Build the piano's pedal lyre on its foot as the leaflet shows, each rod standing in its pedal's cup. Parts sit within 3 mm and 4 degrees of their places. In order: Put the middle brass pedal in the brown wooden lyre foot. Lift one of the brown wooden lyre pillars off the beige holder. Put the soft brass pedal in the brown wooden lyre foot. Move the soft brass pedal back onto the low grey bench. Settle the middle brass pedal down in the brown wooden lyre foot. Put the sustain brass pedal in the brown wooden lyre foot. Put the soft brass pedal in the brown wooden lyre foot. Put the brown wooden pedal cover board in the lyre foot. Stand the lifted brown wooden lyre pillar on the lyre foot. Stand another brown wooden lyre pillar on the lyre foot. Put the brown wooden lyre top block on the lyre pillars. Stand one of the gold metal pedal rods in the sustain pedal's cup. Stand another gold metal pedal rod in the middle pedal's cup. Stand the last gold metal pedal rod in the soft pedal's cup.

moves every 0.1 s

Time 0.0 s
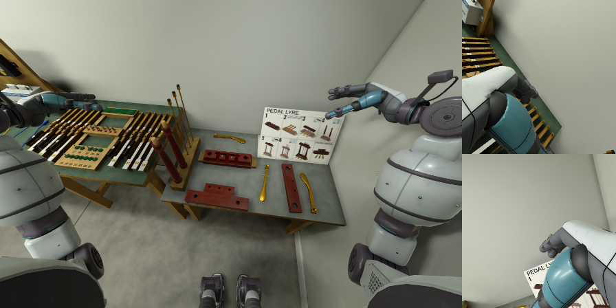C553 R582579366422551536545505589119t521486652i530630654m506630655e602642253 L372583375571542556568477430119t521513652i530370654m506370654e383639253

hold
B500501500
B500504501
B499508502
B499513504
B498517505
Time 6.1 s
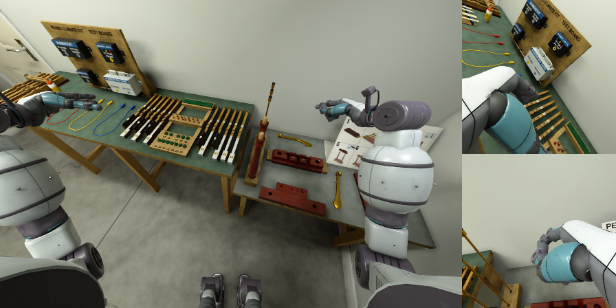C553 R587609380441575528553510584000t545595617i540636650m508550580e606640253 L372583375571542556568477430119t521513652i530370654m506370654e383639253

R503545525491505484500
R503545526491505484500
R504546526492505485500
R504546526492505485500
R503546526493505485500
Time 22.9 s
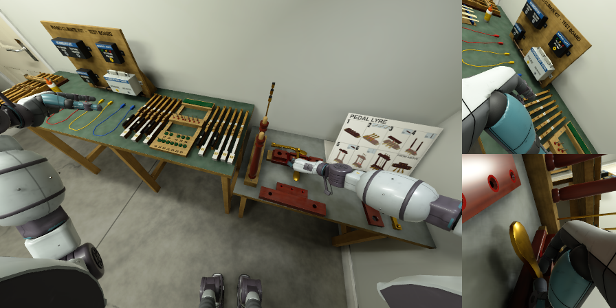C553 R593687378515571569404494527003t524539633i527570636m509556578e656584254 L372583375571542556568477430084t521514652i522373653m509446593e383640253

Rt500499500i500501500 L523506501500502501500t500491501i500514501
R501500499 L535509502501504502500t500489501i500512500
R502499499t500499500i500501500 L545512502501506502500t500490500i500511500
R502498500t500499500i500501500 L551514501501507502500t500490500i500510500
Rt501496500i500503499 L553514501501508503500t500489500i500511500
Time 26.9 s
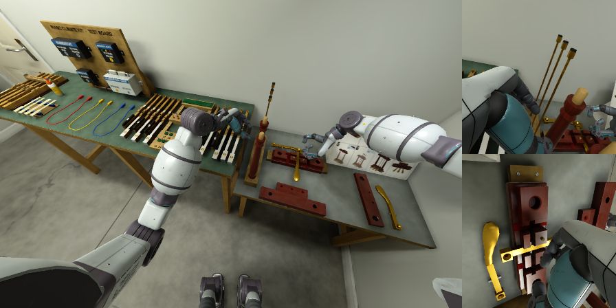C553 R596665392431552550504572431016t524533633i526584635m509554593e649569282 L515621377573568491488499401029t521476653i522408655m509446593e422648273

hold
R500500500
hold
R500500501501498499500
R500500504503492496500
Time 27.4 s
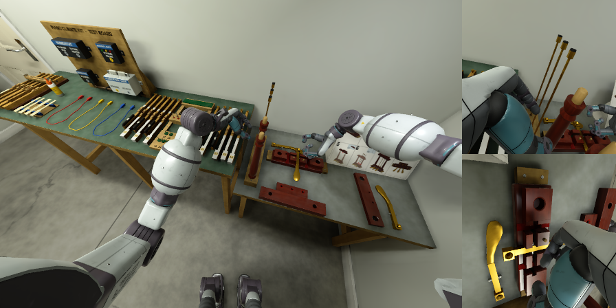C553 R596665392430553548509573433016t524533633i526584635m509554593e649569283 L515621377573568491488499401029t521476653i522408655m509446593e421648273

R500499506505487494500
R501499508506484493500
R501501507507484492500
R500501507507484492500e494495511
R500501506507484492500
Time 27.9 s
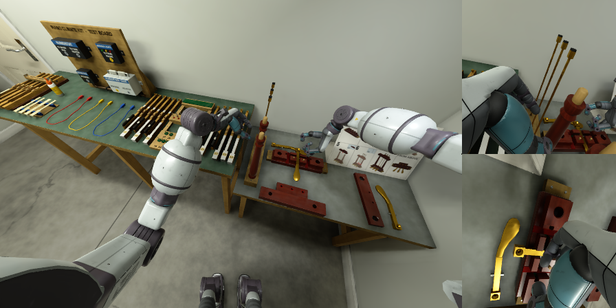C553 R596666396425558533536577448016t524533633i526584635m509554593e646568288 L515621377573568491488499401029t521476653i522408655m509446593e421648273

R500499507507484492500
R500503506506484492500
R499501508506484492500
R499501508506484492500
R499502506507484492500
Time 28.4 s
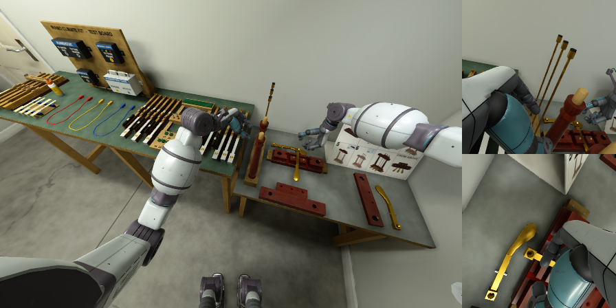C553 R596666398426565519558575469016t524533633i526584635m509554593e643567292 L515621377573568491488499401029t521476653i522408655m509446593e421648273

R499503506507484492500
R499502506507484492500
R499502507507484492500
R499503507507484492500
R499504506506484492500
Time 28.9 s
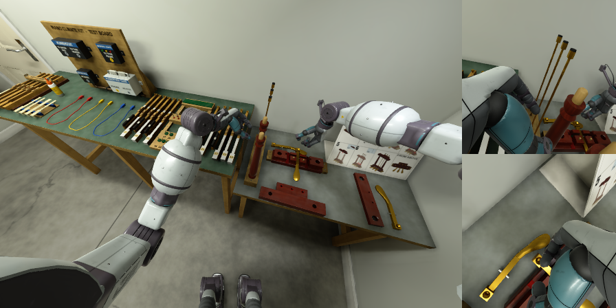C553 R596668401432573507573568497016t524533633i526584635m509554593e641566295 L515621377573568491488499401029t521476653i522408655m509446593e421648273

R499504505506485492500
R498504505507485492500
R497505505507484492500e498496504
R497505505507484492500
R498505506507484492500
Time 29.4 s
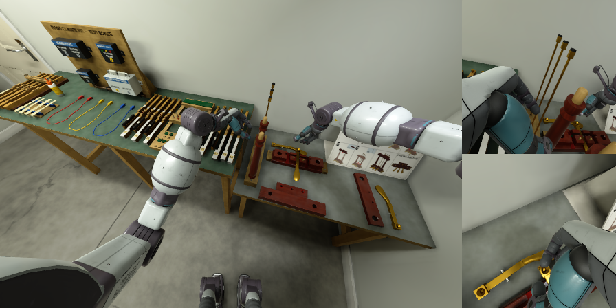C553 R596671404445583497579553530016t524533633i526584635m509554593e640565297 L515621377573568491488499401029t521476653i522408655m509446593e421648273

R498506505507484492500
R498506505507484492500
R498506505507485492500
R498507504507485491500
R497508504507484491500
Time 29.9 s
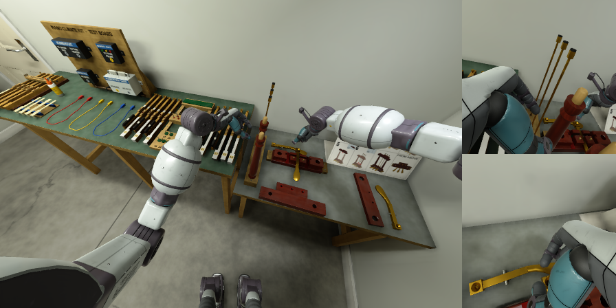C553 R595674406459591493574538555016t524533633i526584635m509554593e639565298 L515621377573568491488499401029t521476653i522408655m509446593e421648273

R497508505507484492500
R497509504506485492500
R497509504506485491500
R497508504507484491500
R497509504507484491500
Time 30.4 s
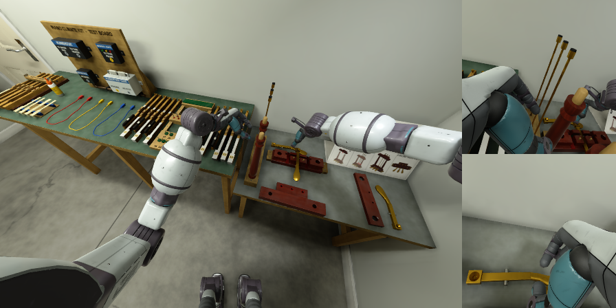C553 R595679409477597495557518580016t524533633i526584635m509554593e638567299 L515621377573568491488499401029t521476653i522408655m509446593e422648273

R497510504506485492500e497501503
R496509506506485492500
R497508506507485491500
R498508505506486492500
R499507505505488493500
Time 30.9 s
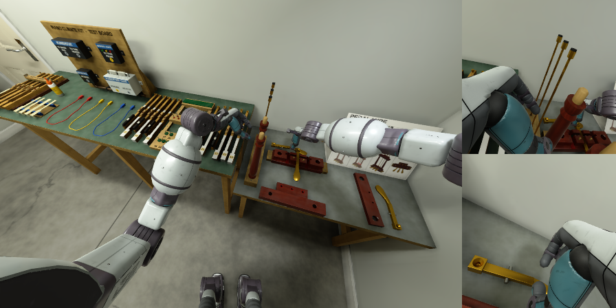C553 R594684412493600501535502594016t524533633i526584635m509554593e636568301 L515621377573568491488499401029t521476653i522408655m509446593e422648273

R499503506504491495500
R499502504502494497500
R499500502501497499500
R500500501
hold
hold
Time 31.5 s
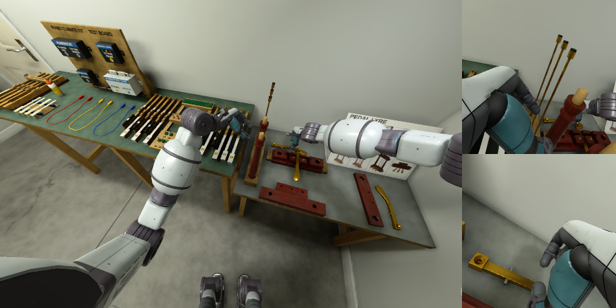C553 R594685413497600503528498596016t524533633i526584635m509554593e636569301 L515621377573568491488499401029t521476653i522408655m509446593e421648273

Le494499502
Le477492508
Le462485514
Le456480516
L499501500e457477516
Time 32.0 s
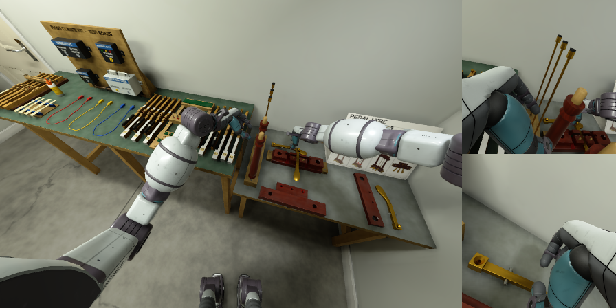C553 R594684413497600504528497596016t524533633i526584635m509554593e636569301 L515621377573568491488500401029t522476653i522408655m509446593e409642278

L499501500e459475517
Le461474517
Le464473517
Le467471518
L499500500e469469518
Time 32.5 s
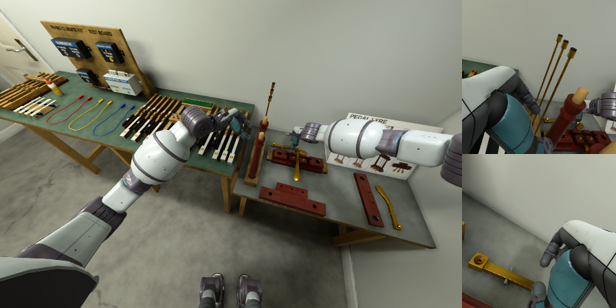C553 R594684413497600503528497596016t524533633i526584635m509554593e636569301 L515621377573568491488500401029t522476653i522408655m509446593e390628287

Le471468517
Le474468517
Le477467517
Le479468517
Le481467517
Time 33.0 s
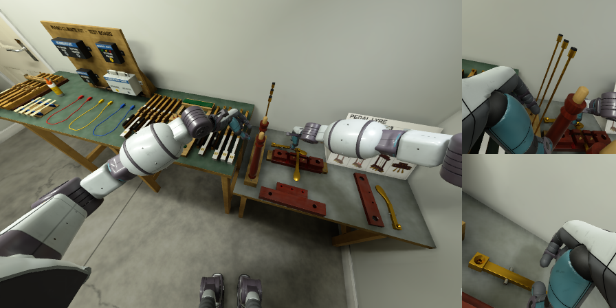C553 R594685413497600503528498596016t524533633i526584635m509554593e636569301 L515621377573568491488500401029t522476653i522408655m509446593e376612296

L499501500e483467516
Le485467515
L499500500e487468515
Le489468515
R500500500 Le490468515
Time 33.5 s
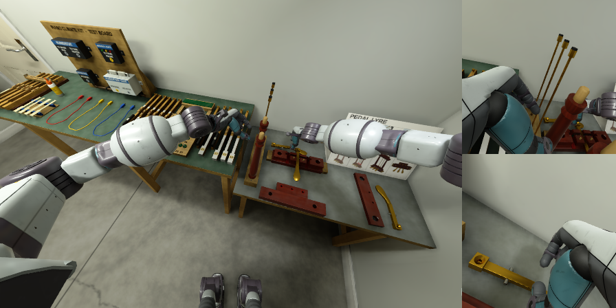C553 R594685413497600503528498596016t524533633i526584635m509554593e636569301 L515621377573568491488500401029t522476653i522408655m509446593e369595304

Le492468514
Le494469513
L499499500e495469513
L499500500e496469513
Le498470513
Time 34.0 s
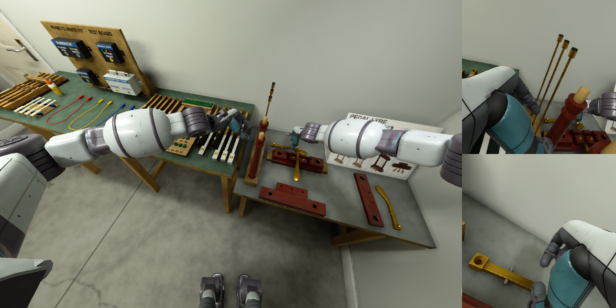C553 R594685413497600503528498596016t524533633i526584635m509554593e636569301 L515621377573568491488500401029t521476653i522408655m509446593e366580310

Le499470512
L500500500500500501500e500471512
Le501471512
L500500500e502471511
Le502471510
